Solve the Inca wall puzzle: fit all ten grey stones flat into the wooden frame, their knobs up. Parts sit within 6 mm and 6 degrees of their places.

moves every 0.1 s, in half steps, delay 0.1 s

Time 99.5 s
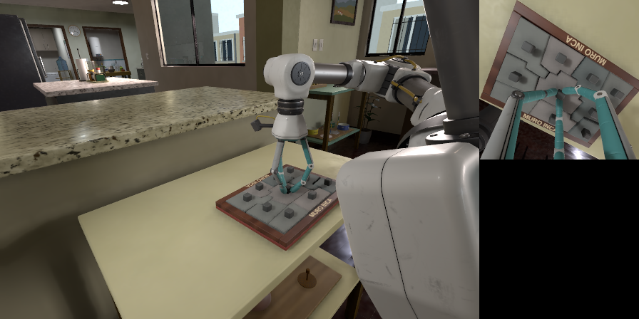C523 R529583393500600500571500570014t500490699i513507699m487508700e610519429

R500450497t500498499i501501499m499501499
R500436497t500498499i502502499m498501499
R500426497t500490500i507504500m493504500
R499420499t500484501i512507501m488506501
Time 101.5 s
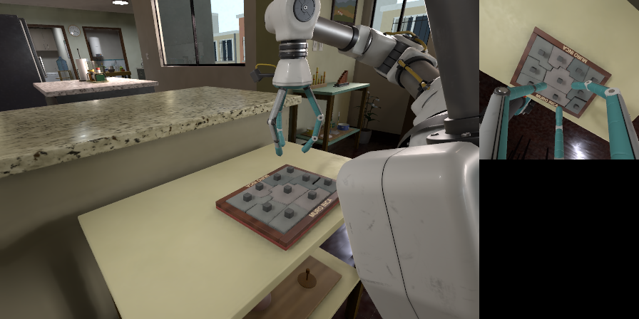C523 R529554393500600500571500570061t500463699i532518699m468518700e608505426

hold
hold
hold
hold
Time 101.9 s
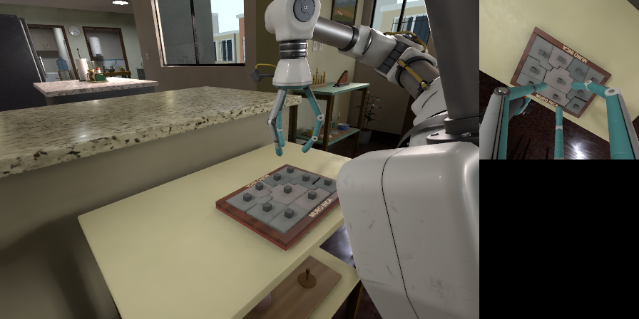C523 R529554393500600500571500570061t500463699i532518699m468518700e608505426

done
